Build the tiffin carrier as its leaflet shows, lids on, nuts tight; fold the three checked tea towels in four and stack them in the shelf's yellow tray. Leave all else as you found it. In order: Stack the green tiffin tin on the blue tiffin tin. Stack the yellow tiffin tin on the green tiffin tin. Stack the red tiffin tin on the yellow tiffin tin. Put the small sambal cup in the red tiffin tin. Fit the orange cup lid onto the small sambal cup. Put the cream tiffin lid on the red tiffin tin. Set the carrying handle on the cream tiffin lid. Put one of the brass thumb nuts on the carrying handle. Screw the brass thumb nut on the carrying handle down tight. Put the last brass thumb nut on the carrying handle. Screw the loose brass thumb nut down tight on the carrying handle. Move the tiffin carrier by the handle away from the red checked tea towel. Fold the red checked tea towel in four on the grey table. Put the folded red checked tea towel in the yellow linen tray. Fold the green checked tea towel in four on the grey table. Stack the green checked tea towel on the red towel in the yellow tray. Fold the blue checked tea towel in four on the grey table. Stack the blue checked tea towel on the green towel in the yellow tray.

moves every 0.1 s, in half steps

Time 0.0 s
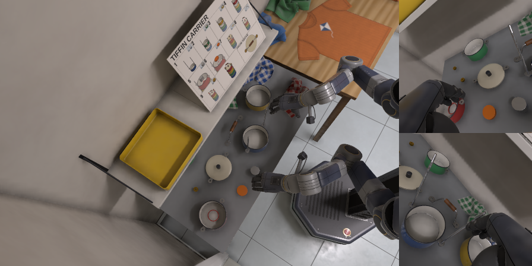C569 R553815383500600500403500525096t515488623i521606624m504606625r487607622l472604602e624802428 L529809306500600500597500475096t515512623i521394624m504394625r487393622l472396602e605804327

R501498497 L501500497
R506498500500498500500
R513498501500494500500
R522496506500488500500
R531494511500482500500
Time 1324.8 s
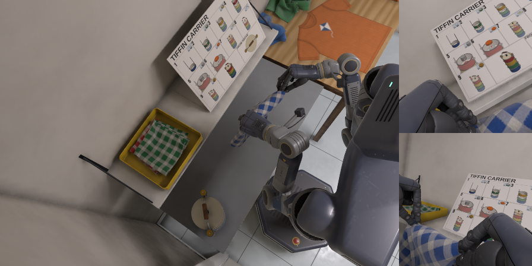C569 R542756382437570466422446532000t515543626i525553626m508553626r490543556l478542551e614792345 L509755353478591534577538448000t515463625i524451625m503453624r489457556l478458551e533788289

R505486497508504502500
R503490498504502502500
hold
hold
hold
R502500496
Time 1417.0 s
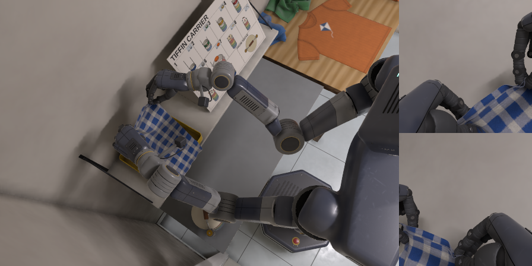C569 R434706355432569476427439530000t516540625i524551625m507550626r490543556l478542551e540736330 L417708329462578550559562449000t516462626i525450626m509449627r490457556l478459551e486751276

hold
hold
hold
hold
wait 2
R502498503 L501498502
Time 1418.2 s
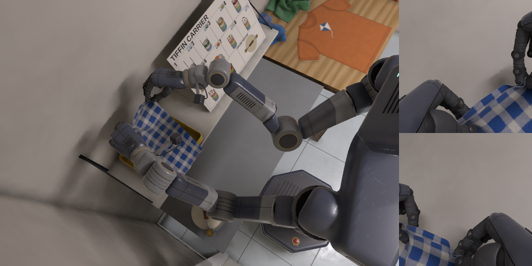C569 R431706357433571477426440530000t516540625i524551625m507551626r490543556l478542551e538734331 L414708331463579549560560448000t516462626i525450626m509449627r490457556l478459551e485749277

R494498509 L494496506
R496498508499500498500 L493498507499500498500
R496496508 L494498509
R494498509 L496498508499500498500
R494498509499500498500 L494498506
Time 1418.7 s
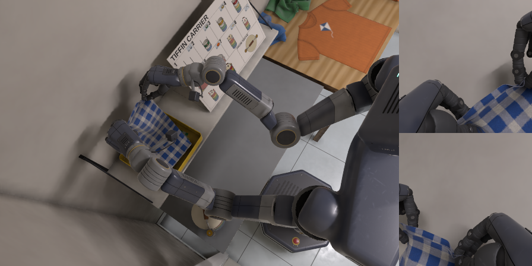C569 R428706359434571476425441531000t516540625i524551625m507551626r490543556l478542551e537731334 L411708333464580548561559447000t516462626i525450626m509449627r490457556l478459551e484747277

R496498508 L494496506499500498500
R494498506 L493496507
R494498506499500498500 L494496506
R496496508 L496498505499500498500
R497498507 L498498504
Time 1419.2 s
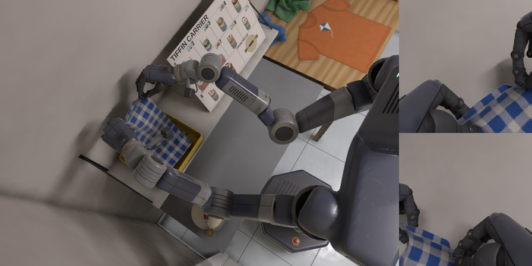C569 R425706360435572475424443531000t516540625i524551625m507551626r490543556l478542551e535729336 L409708335466581547562557446000t516462626i525450626m509449627r490457556l478459551e482745278

L499498503
hold
hold
hold
R506498501
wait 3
R502498503502500499500 L502498503
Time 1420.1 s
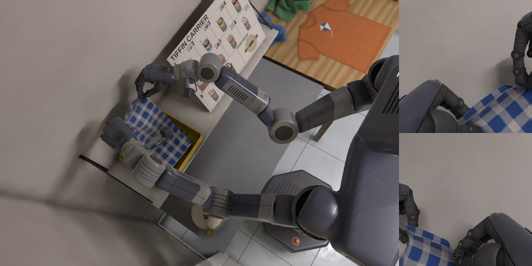C569 R425706361435572475424443531000t516540625i524551625m507551626r490543556l478542551e535728336 L408708335466581547562557447000t516462626i525450626m509449627r490457556l478459551e482744278

R498500504501500497500 L498500504497500499500
R496502505 L494500506
R494504506499500498500 L494502506499500498500
R494504509498500497500 L494504506499500498500
R496504508 L494504506499500498500
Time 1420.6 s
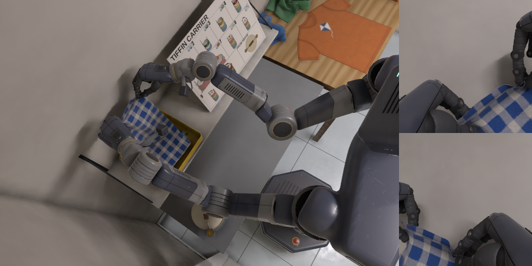C569 R422707362437574475423445532000t516540625i524551625m507551626r490543556l478542551e534726338 L406709336467582546563556446000t516462626i525450626m509449627r490457556l478459551e482743279

R496506505499500498500 L496506505498500497500
R498508504 L498508504
R501512504499500498500 L499512503497500499500
R502516503 L501516502
R504516502499500498500 L504516502499500498500
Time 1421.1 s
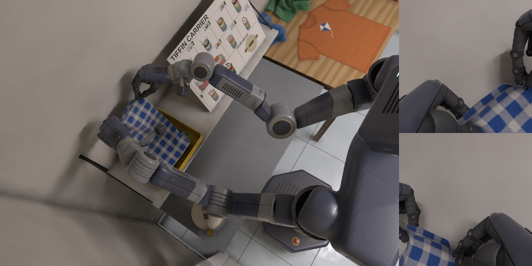C569 R421711363439574474422447532000t516540625i524551625m507551626r490543556l478542551e534726340 L404713337468584544564554445000t516462626i525450626m509449627r490457556l478459551e482743279

R504518502 L504516502
R504518502501502497500 L504516502499500498500
R506518501 L503518501
R504518499499500498500 L504518499499500498500
R504518499e500502500 L504518499
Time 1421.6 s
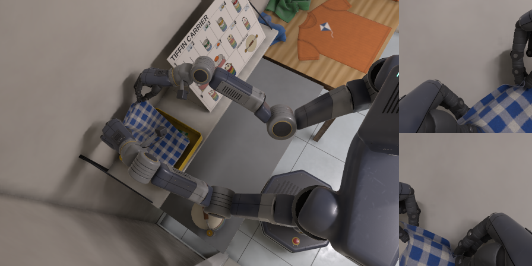C569 R421716363440575474421448533000t516540625i524551625m507551626r490543556l478542551e535729340 L404718337470585544565552444000t516462626i525450626m509449627r490457556l478459551e483745279

R506518501499500498500e500502500 L504518499
R506518501e501506502 L506518501497500499500
R506518501e501506502 L506516501
R504518499 L503516501
R504518499 L503518501
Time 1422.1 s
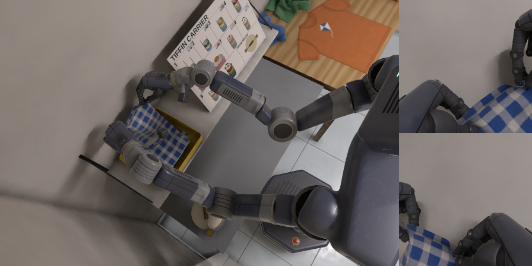C569 R421721363440576474421449533000t516540625i524551625m507551626r490543556l478542551e536731339 L404723337470585543565551444000t516462626i525450626m509449627r490457556l478459551e485748279

R504518499499500498500 L504518499
R506516501 L504516499499500498500
R506516501 L504514499
R506512501 L506512501
R506506501 L506506501
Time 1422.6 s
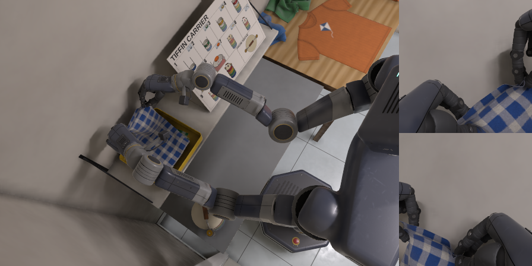C569 R421726363441576473420450533000t516540625i524551625m507551626r490543556l478542551e536734339 L404728337471586542565550443000t516462626i525450626m509449627r490457556l478459551e487751278

R506502501 L504502499
hold
L503498501
hold
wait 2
R507500500501500497500 L508498497499500498500
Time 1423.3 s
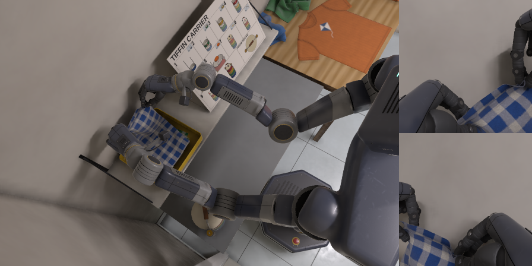C569 R421727363441576473420450533000t516540625i524551625m507551626r490543556l478542551e537734339 L404729337471586542565550443000t516462626i525450626m509449627r490457556l478459551e487751278

R509502496 L511500495
R514502493498500497500 L513502494499500498500
R518504491498500497500 L516504492498500497500
R519504490498500494500 L518506491495500496500
R521506488498500494500 L519506490494500494500
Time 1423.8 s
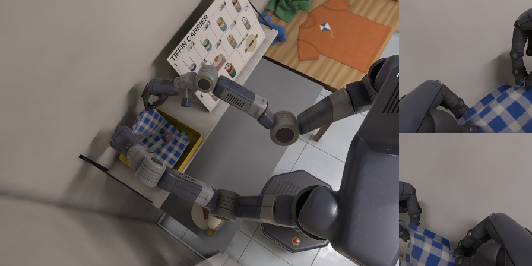C569 R425728360445578472418454534000t516540625i524551625m507551626r490543556l478542551e538735337 L407730335473588540567546442000t516462626i525450626m509449627r490457556l478459551e488752277

R523508487498500494500 L523506487494500494500
R526510488497500492500 L523508487497500495500
R524510486496498493500 L522510486497500495500
R524508486497498495500 L522510486496500493500
R523508487498500494500 L521508488494502494500
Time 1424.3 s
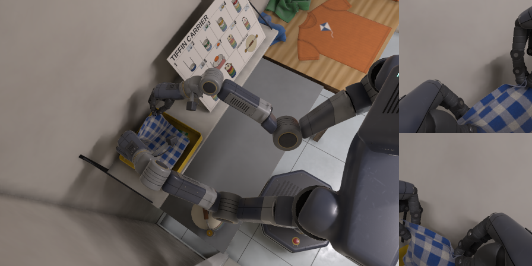C569 R430731356449581470415460535000t516540625i524551625m507551626r490543556l478542551e540738333 L413733331478591536569540440000t516462626i525450626m509449627r490457556l478459551e489754276

R523510487498500494500 L521508491495502496500
R521512488498500494500 L519510490497500495500
R521512488498500494500 L519512490497500495500
R519512490497500495500 L518512491496500498500
R519514490498500497500 L518512491496500498500
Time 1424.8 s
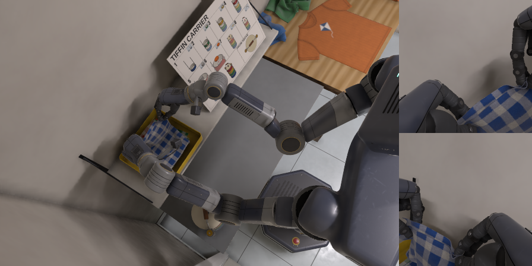C569 R435735353453582468413465536000t516540625i524551625m507551626r490543556l478542551e542741331 L417737328481593533570536439000t516462626i525450626m509449627r490457556l478459551e491757275

R521514491499500496500 L518512491498500497500
R519514492499500496500 L516512492498500497500
R518514491498500497500 L516512492498500497500
R518514491498500497500e507506488 L516514492498500497500
R519512492 L516514492496500498500e505508489
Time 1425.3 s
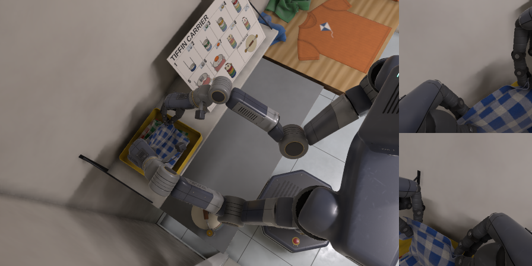C569 R439739350456584467412468536000t516540625i524551625m507551626r490543556l478542551e545744328 L420741326484594531572533438000t516462626i525450626m509449627r490457556l478459551e493759273

R518514491499500496500 L516512492496500498500
R518514491 L516512492498500497500
R518514491498500497500 L517514493498500497500
R516512492498500497500 L516512495498500497500
R516510495 L513510494
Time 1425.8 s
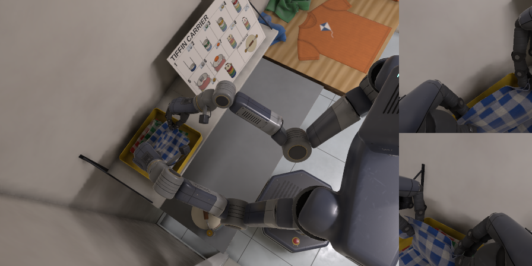C569 R443744347459585466411472537000t516541625i524551625m507551626r490543556l478542551e548747326 L424745323487595529573529438000t516462626i525450626m509449627r490457556l478459551e495762271

R514508496499498498500 L511506495499502498500
R511504495 L509504496
L506500498497500499500
hold
L504498502500500500500
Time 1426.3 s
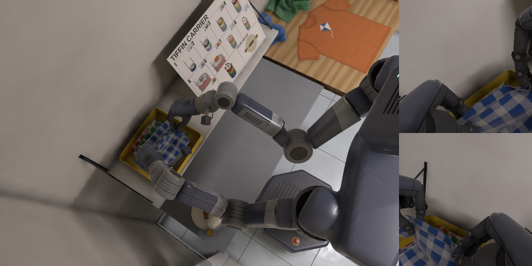C569 R444745346460585465411472536000t516541625i524551625m507551626r490543556l478542551e549748325 L425746322488595527572527437000t516462626i525450626m509449627r490457556l478459551e496763271

hold
L504498499
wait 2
R502496503 L501494502
R499494506 L498492504501500502500
R497490507501502502500 L497490507
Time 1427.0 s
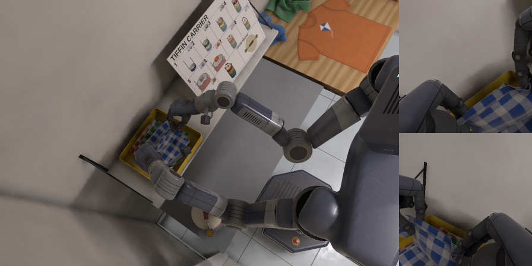C569 R444744346460585465411472536000t516541625i524551625m507551626r490543556l478542551e548747325 L425746323487595528572528437000t516462626i525450626m509449627r490457556l478459551e495762271

R494486509502502503500 L496488508502500503500
R492484510502500503500 L493484507502500503500
R492484510502500503500 L491482508502500503500
R491482511501500504500 L491480511503500505500
R489478512502500506500 L489480512505500504500
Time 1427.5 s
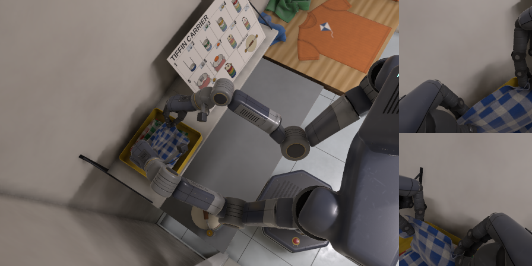C569 R440740349457584467412469536000t516540625i524551625m507551626r490543556l478542551e546745327 L421742325484594530571532438000t516462626i525450626m509449627r490457556l478459551e493760272

R487478513502500506500 L488480510504500502500
R489480512503500505500 L488480510502500503500
R489480512503500505500 L488480510503500505500
R487482513502500506500 L488482510503500505500
R487482513501500504500 L488482510503500505500
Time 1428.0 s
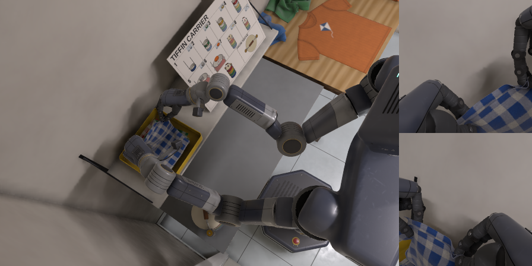C569 R436736352453583469414464535000t516540625i524551625m507551626r490543556l478542551e543742330 L417737328482593533570536439000t516462626i525450626m509449627r490457556l478459551e490757274

R487482513501500504500 L487482513503500505500
R485482514502500506500 L487482513503500505500
R485484514502500506500 L486484512503500505500
R487484513503500505500 L486484512503498505500
R487484513503500505500 L486484512503498505500
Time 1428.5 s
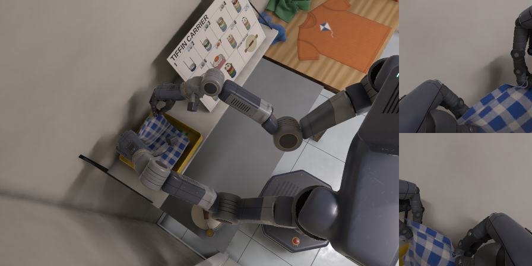C569 R430731356449581470415460534000t516540625i524551625m507551626r490543556l478542551e540738333 L412733332478591536569541440000t516462626i524450626m509449627r490457556l478459551e488754275

R486486512502500506500 L486484512505500504500
R485488514 L488488510505500504500
R487490513501500504500 L488490510503500505500
R489492512502500506500 L486490512
R489494512503500505500 L488492510502500503500
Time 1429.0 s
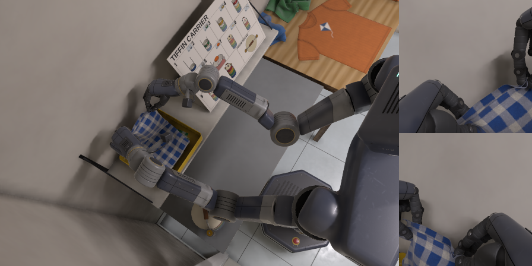C569 R425728359446579471417455534000t516540625i524551625m507551626r490543556l478542551e538736337 L407730335475589539568545441000t516462626i524450626m509449627r490457556l478459551e486751277

R489492512502502503500 L491494511503500505500
R489494509501500504500e493484507 L489494509
R492496510501500504500 L489494509502500503500
R494498509502500503500 L493496507
R497496507 L497498507501500502500
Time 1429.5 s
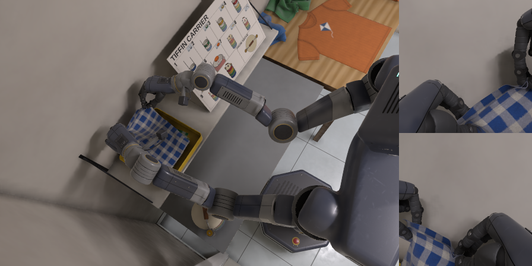C569 R421728362443578472419452533000t516540625i524551625m507551626r490543556l478542551e536733339 L403729337472587541566548442000t516462626i524450626m509449627r490457556l478459551e486750278

hold
R503496501
L504496499
R506498501
hold
hold
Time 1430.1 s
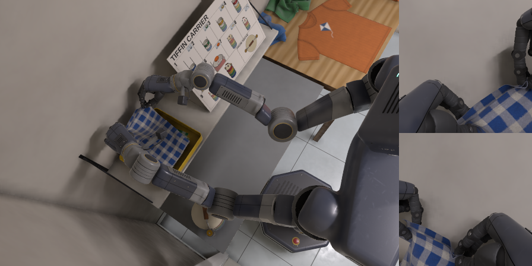C569 R421727362443577473419452533000t516540625i524551625m507551626r490543556l478542551e536733339 L403729338472587541566548443000t516462626i524450626m509449627r490457556l478459551e486749278

hold
R506500498 L506500498
R509502496499500498500 L509502496499500498500
R513506494 L513506494
R517508493498500497500 L514508493498500497500
R518510491497500495500 L516510492497500495500
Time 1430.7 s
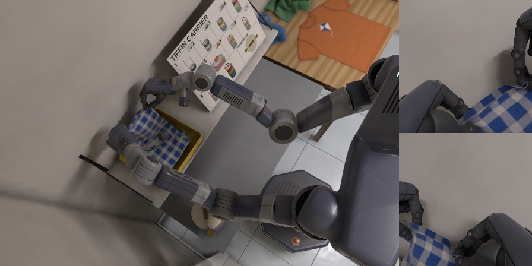C569 R422729361444578472418454533000t516540625i524551625m507551626r490543556l478542551e537734338 L404731337473588540567547442000t516462626i524450626m509449627r490457556l478459551e486751278

R518510491498500494500 L518510491497500495500
R519514490498500494500 L518512491496500498500
R519514490 L518514491495500496500
R521514491498500497500 L518512491
R519514492498500494500 L516514492498500497500
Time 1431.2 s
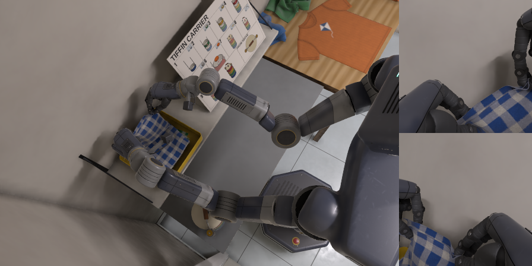C569 R427733358448580470416458534000t516540625i524551625m507551626r490543556l478542551e539737335 L408734334476590537569542441000t516462626i524450626m509449627r490457556l478459551e488753276

R518516491 L516516492497500495500
R518516491498500497500 L518514491
R518518491498500497500 L518516491496502498500
R518516491499500496500 L518516491496502498500
R518518491499500496500 L517516493498500497500
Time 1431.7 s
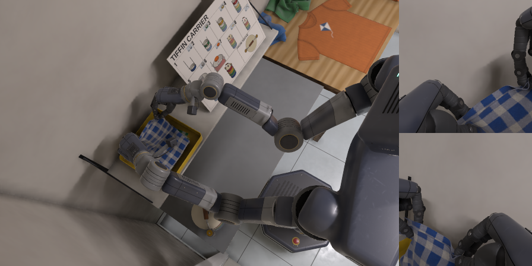C569 R431738355451582469414462535000t516540625i524551625m507551626r490543556l478542551e541741332 L412740331480592535569539439000t516462626i524450626m509449627r490457556l478459551e491757275

R519516492498500497500 L516516492498500497500
R519516492498500497500 L518516491498500497500
R518516491499500496500 L518516491498500497500
R518516491499500496500 L516516492496500498500
R518516491498500497500 L514514493496500498500
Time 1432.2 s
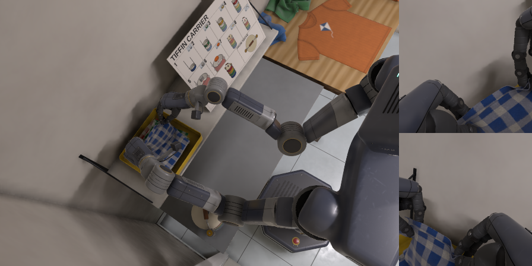C569 R434742353454583468413465536000t516540625i524551625m507551626r490543556l478542551e544745330 L415744329482593533571535439000t516462626i525450626m509449627r490457556l478459551e493760274

R517516493498500497500 L517512493498500497500
R516514492 L517512493498500497500
R516512492499500498500 L514512493
R517514493498500497500 L514512493498500497500
R517514493499500496500 L514512493
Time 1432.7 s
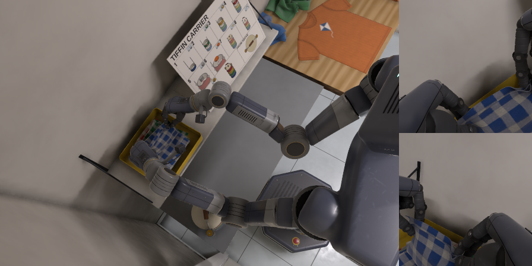C569 R438747350456584467412469536000t516540625i524551625m507551626r490543556l478542551e547748329 L419749326485594531572532438000t516462626i525450626m509449627r490457556l478459551e496762273

R516512492 L514512493496500498500
R518514491498500497500 L514512493
R517514493498500497500 L514512493498500497500
R516510495 L514510493
R514510493499498498500e504502492 L513508494499500498500
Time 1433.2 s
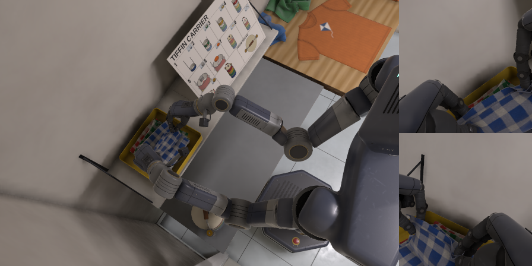C569 R442751348458584466412471537000t516541625i524551625m507551626r490543556l478542551e550751327 L422752324487595529572529437000t516462626i525450626m509449627r490457556l478459551e498765272

R513508494 L511508495
R509504496501500497500 L509506496497500499500
hold
hold
hold
hold
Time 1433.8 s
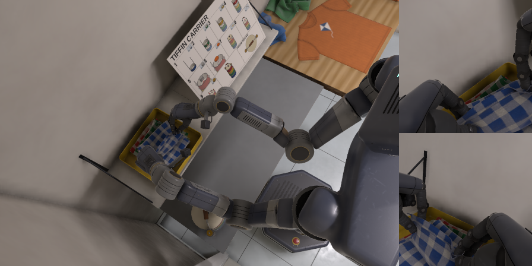C569 R443753346460585466411473536000t516541625i524551625m507551626r490543556l478542551e551751326 L423754323488595527573528437000t516462626i525450626m509449627r490457556l478459551e499766271

hold
R504496502 L503494501
R501492504 L501490502501500502500
R499486506499500503500 L498486504
R497482507 L496484505501500502500
R496478508502500503500 L497480507503500501500
